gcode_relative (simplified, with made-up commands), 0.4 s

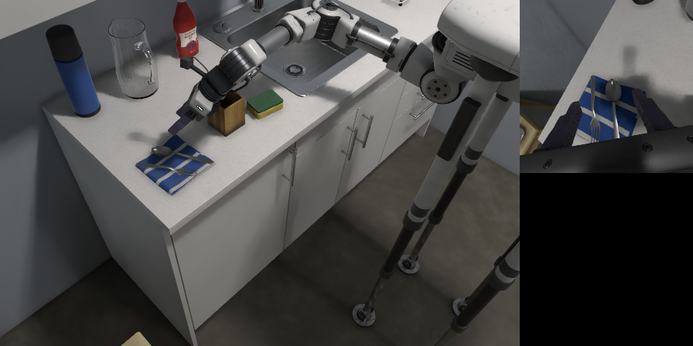R 646 572 122, 44 52 -73, 62 -77 -17, 70. Camera -77 1026 909, 44 -47 -77, -71 -71 2

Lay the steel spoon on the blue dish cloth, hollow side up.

G91 G1 X-4.1 Y-4.9 Z7.9 A2.7 B-1.6 C0.6 S70.4
